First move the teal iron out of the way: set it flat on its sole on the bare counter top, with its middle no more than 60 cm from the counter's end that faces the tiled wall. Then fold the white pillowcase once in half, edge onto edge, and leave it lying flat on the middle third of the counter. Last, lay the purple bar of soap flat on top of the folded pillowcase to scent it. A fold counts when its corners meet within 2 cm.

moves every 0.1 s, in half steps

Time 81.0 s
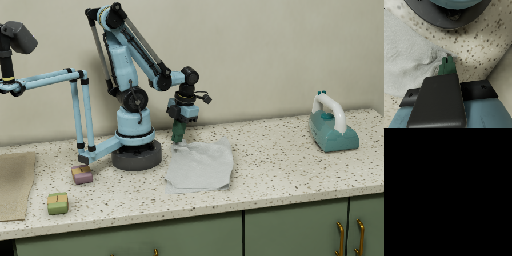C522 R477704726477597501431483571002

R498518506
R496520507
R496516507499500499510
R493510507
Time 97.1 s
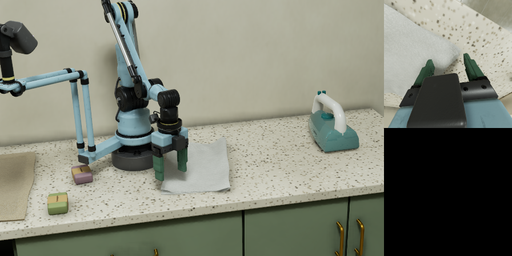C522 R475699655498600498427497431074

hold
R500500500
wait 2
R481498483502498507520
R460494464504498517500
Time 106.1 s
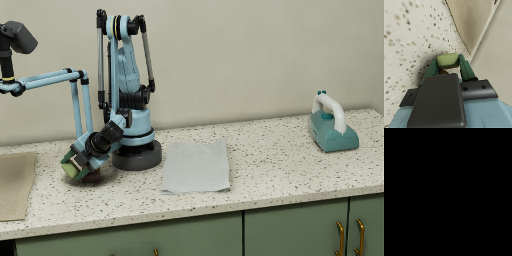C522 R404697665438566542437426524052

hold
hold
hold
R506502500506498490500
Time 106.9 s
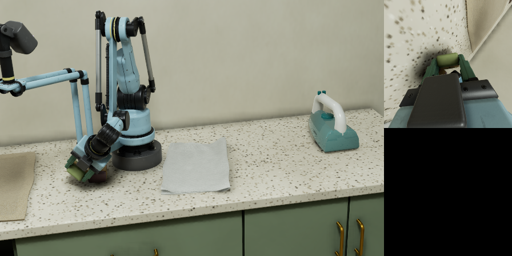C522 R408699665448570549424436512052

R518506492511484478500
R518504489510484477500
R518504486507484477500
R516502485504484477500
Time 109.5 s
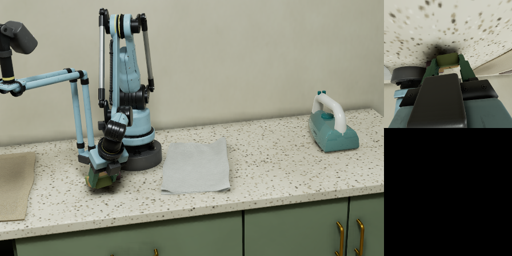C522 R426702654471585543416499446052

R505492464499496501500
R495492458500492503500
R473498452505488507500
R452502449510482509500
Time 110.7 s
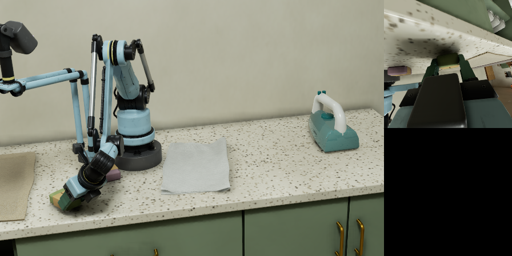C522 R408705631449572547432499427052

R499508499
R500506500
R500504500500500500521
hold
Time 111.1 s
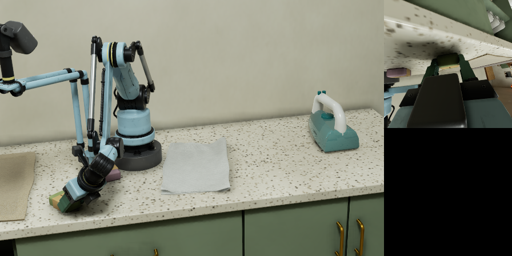C522 R408706631449572547432499427052

hold
hold
hold
hold
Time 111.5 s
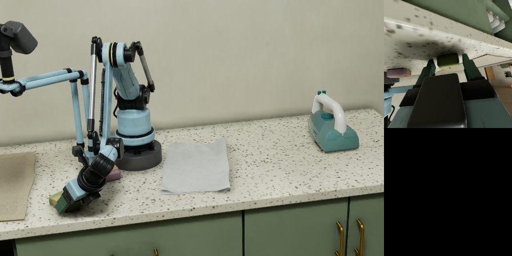C522 R408706631449572547432499427072

hold
hold
R498500496
R492500488
R486500482501500501500
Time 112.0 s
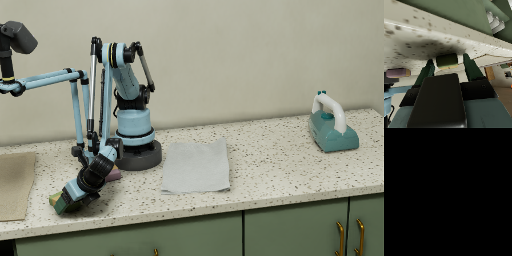C522 R407707630449572547432499427073

R483498480
R485498478
R485498478501502501500
R486500480
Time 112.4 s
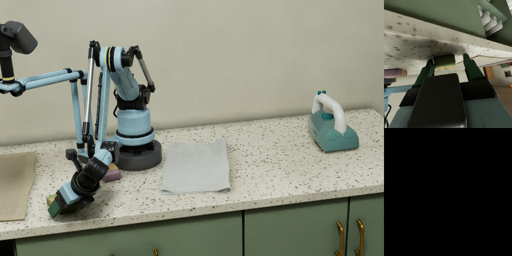C522 R404706626449571548432500427073

R486500482
R489500482
R491500486501500501500
R495490493
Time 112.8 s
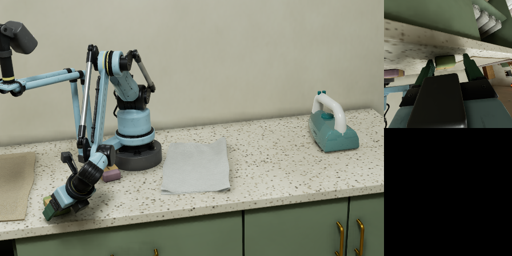C522 R402706622448570549431500427073

R501474501
R506462505
R504460504
R501468501
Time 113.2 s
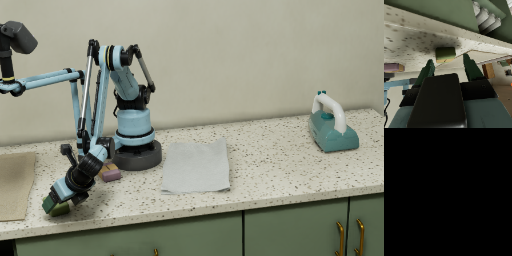C522 R402700623448570549431500427073

hold
R500496500
hold
hold
R515500516497502497500
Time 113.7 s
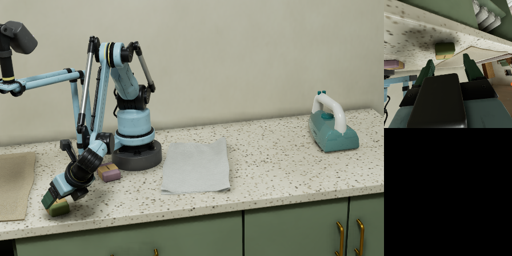C522 R402698623448570549431500427073

R533498535494502495500
R553498552490504494500
R565498566488506492500
R567498575488508489500
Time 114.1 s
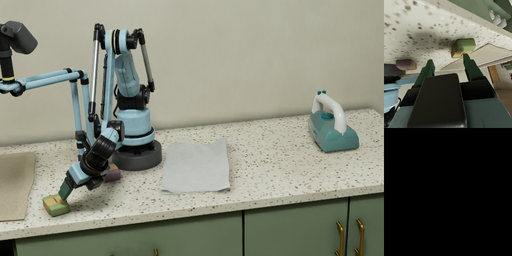C522 R413697634453576545429498430073

R567500581488508489500
R561502581488508489500
R554504580490510491500
R545506575492510491500
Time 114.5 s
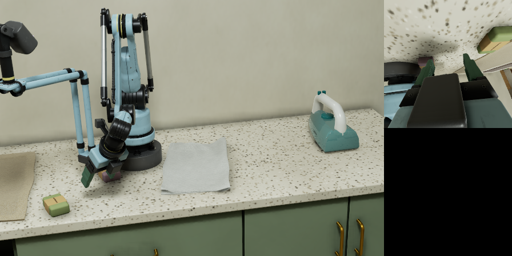C522 R425698651461583541425497434073

R539508570494508492500
R532508566495508493500
R528508562497508495500
R520506547498506493500
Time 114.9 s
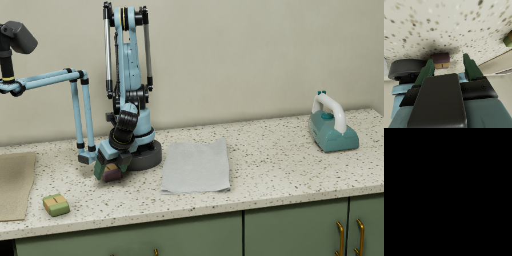C522 R432699664467586540421499438073

R515504535498504496500
R508502518500504497500
hold
hold
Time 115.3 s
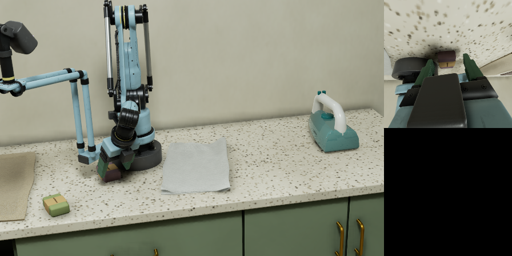C522 R433700668470587540420500440073

hold
R498508511500498500497
R496516523500496500500
R493518526500496500500
R493516523
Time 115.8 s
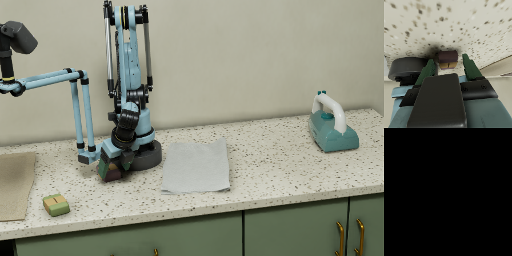C522 R432702671469587539421500438070

R493514517500498500500
R491514516
R491512513
R492512512
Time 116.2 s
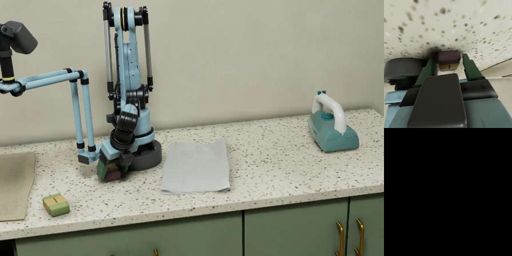C522 R431705675469587539422500437070

R495508506
R497502503
hold
R500500500500500500474
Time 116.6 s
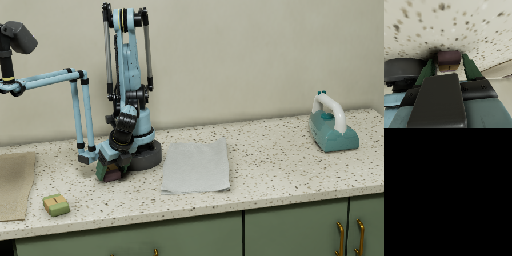C522 R430706675469587539422500437070

hold
hold
hold
hold
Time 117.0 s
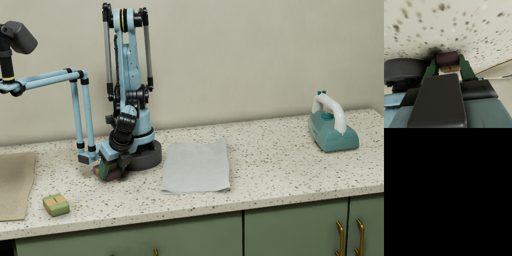C522 R430706675469587539422500437052

hold
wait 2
R509492487499500499500
R520486472
R529482462497502497500
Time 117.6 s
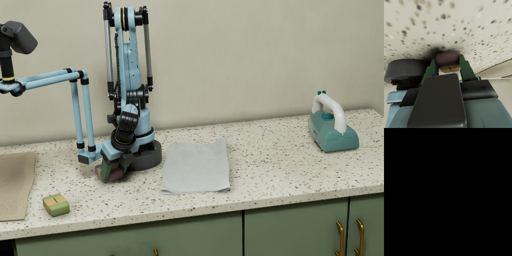C522 R432704672469587538422500438052

R536482457496504496500
R551480449493510493500
R568480442490516494500
R589480454490524494500
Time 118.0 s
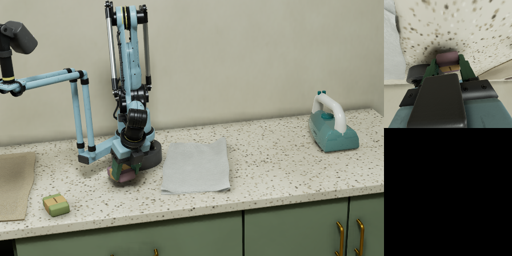C522 R444700661476590535417500444052

R605484473491530495500
R609488498496534496500
R609490516498538496500
R603494535501538499500
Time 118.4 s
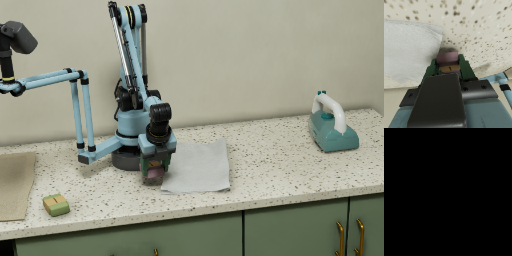C522 R466698661486592537406500466052

R596498548503538500500
R587502562508536500500
R579504568511534499500
R565506563511530499500
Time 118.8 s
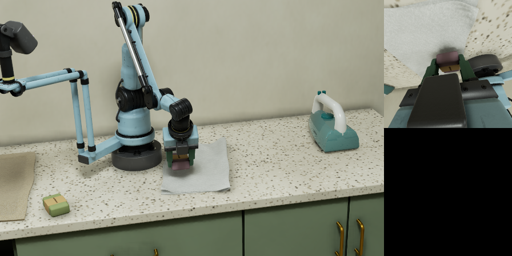C522 R483698674495590544401500489052

R551506554510524501500
R538504542508516500500
R524502530506510500500
R512502516503506500500
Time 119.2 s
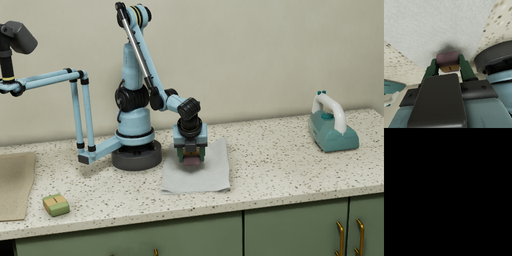C522 R490699682500588548400500500052

hold
hold
hold
R503514505503502500500
R506528511506504500500
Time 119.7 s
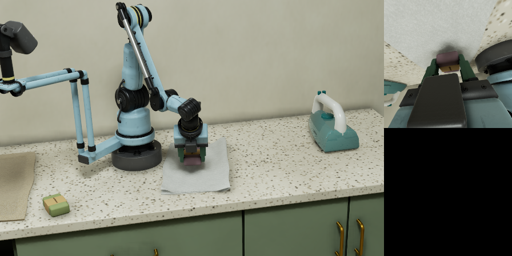C522 R491700682501587549400500501052

R506528511
R503518505
R501512501
R500510500
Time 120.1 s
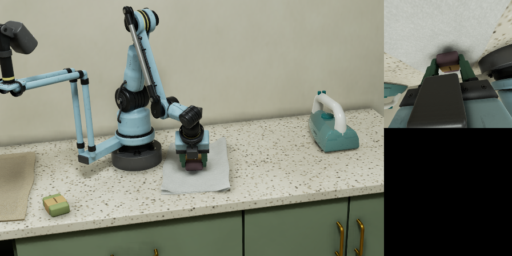C522 R491705684501586550400500502052

hold
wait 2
R500500500500500500519
hold
hold
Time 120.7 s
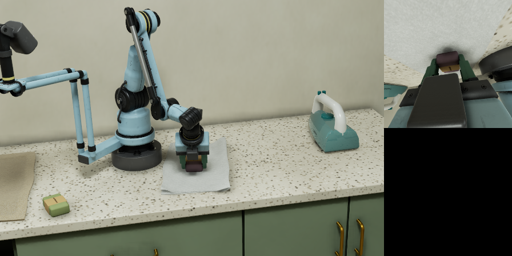C522 R492706684501586550400500502052

hold
hold
hold
hold
hold
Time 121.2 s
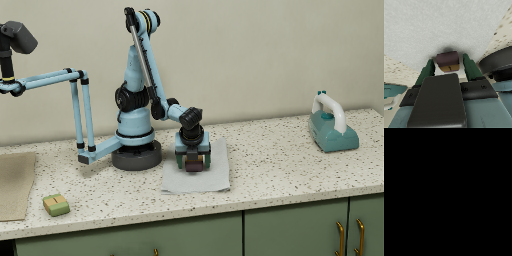C522 R492706684501586550400500502071

R501490496
R499470489
R499454480
R498446472497500500500
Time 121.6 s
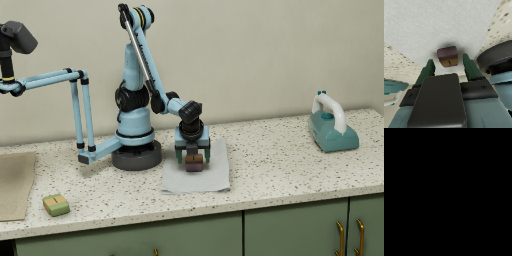C522 R492699681501586550400500502071

R499440462492500500500
R498432448486500501500
R498428442484500499500
R498434445484500499500
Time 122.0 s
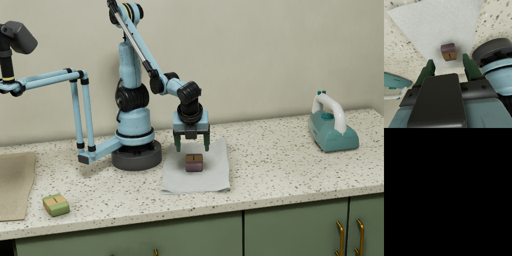C522 R491685670501591542400500502071

R499448453486500501500
R499462465490500502500
R500476479494500500500
hold
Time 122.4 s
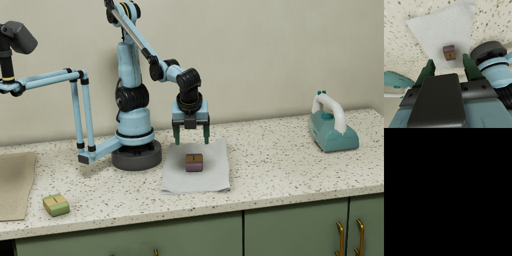C522 R491678664501593536400500502071

hold
hold
R500500500
hold
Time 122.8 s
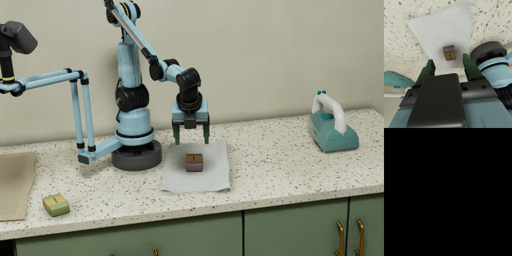C522 R491678664501593536400500502071

hold
hold
hold
hold
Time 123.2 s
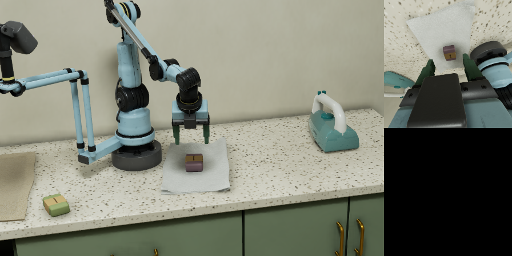C522 R491678664501593536400500502071

done
